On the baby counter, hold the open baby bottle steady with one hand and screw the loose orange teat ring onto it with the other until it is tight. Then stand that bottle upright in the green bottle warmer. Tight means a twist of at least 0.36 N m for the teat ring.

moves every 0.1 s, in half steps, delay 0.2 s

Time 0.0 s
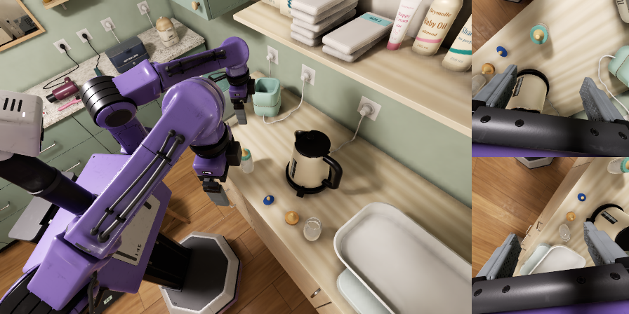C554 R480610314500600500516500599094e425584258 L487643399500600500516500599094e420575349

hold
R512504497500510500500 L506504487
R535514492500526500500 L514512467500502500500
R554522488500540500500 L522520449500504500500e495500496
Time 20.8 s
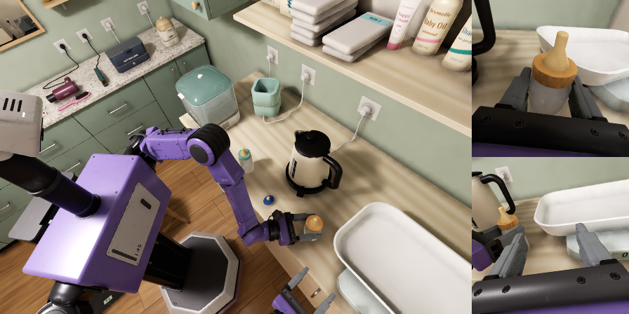C554 R529685273575517564565500424072e421659191 L537700316598517510510500400055e465617347

L474454525500498500490
L459430545500490500500
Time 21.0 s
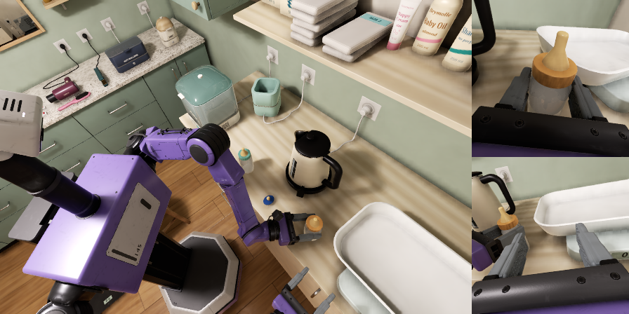C554 R529685273575517564565500424072e421659191 L537700316598517510510500400055e465617347

L448418562499480502500e467420535
L440416578499468502500e462420537
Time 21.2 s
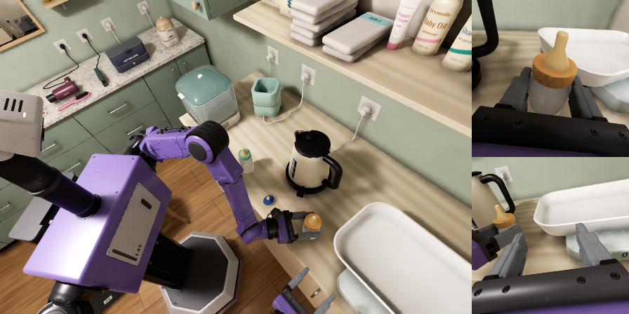C554 R529685273575518564565500424072e421659191 L535697318598518510510500400055e464613348

L438420592498460504500e459424536
L435428602499454502500e457430530
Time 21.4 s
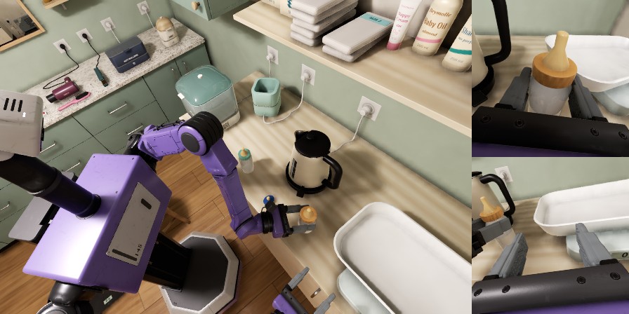C554 R529685273575517564565500424072e421659191 L531691322597518514514500401055e461606350

L434434610499452502500e455436529
L431444616499452502500e453444528
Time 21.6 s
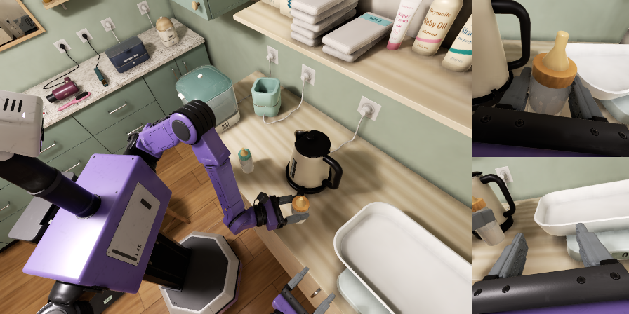C554 R529685274575517564565500424072e421659191 L526684330595520524524500403055e458599354

L433450621499452502500e453448528
L438456625500450500500e457454530
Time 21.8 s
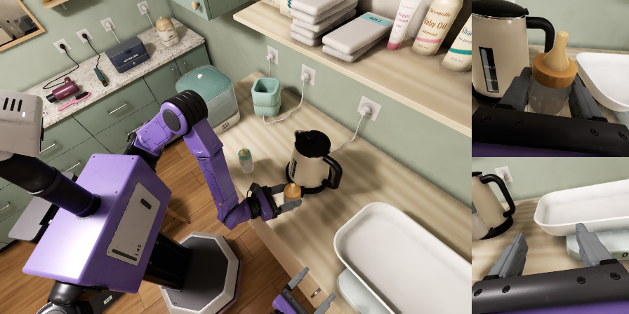C554 R529685273575517564565500424072e421659191 L520678339591521537537500407055e454594357

L443458628502450501500e460460532
L450462631502450501500e465466536
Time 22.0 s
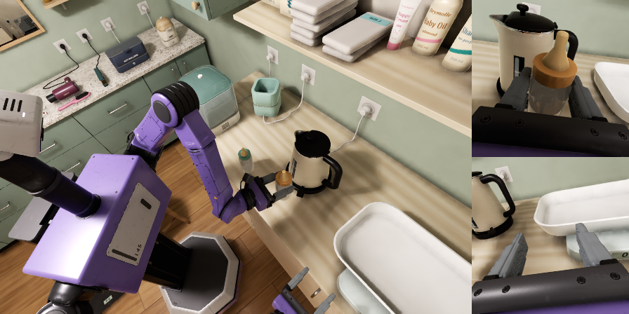C554 R529685273575517564565500424072e421659191 L514674349585521548550500413055e450589360

L457464635503452499500e467472542
L465466638501452498500e472478544
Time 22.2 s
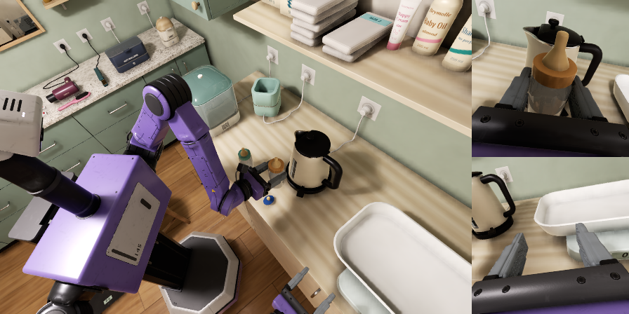C554 R529685274575517564565500424072e421659191 L509670360577521560562500421055e447585362

L469468638503452499500e477484544
L475470639503452499500e484488543
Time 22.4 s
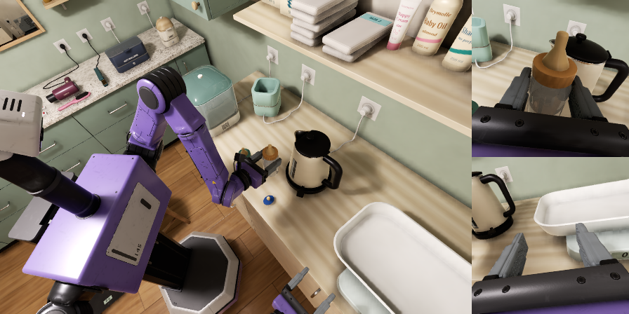C554 R529685273575517564565500424072e421659191 L506667371568521570572501430055e444582366

L480472639504452497500e491496542
L485474637504452497500e497500543
